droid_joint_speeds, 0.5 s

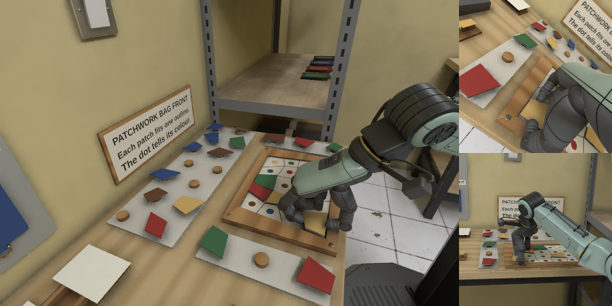R joints -18 -13 126 -20 -86 35, 453 66 1, -5 3 -100, 93 -35 -6, 21, tips 23 28 130, 23 83 130, 8 53 76, -13 51 68. Torso joints 690. Base. Camera 606 403 384, 2 -85 -53, -100 1 -4

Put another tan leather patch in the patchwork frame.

[0.00, -0.01, 0.00, 0.00, 0.01, 0.00, 0.95, -0.001, -0.004, 0.000, 0.000, 0.003, 0.001, 0.000, 0.002, -0.002, 0.000, 0.002, 0.000, 0.000, 0.000, 0.000, 0.000]
